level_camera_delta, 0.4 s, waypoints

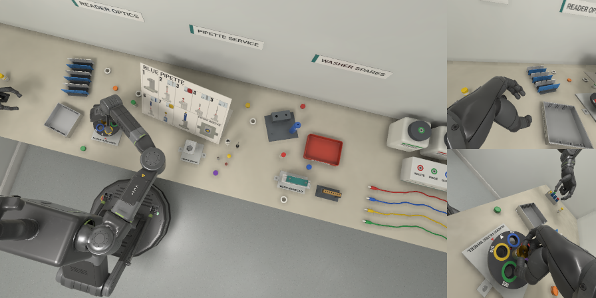R -563 1292 374, 0 100 0, -100 0 -2, 9, tips 16 30 106, 18 65 107, 6 44 67, -10 40 60, -21 41 54. L -944 1214 446, 67 74 -4, -6 0 -100, 46, tips 15 -16 124, 23 -77 125, 6 -77 125, -10 -40 66, -21 -39 59. Base. Camera 1357, 0 98 18, 100 0 0

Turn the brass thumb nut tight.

R500500500500527500491t504524486i505474484m500500496r500501497l500501497 L499500500500500500499t500501500i501500500m500500500r500500499l500500500 B500500500
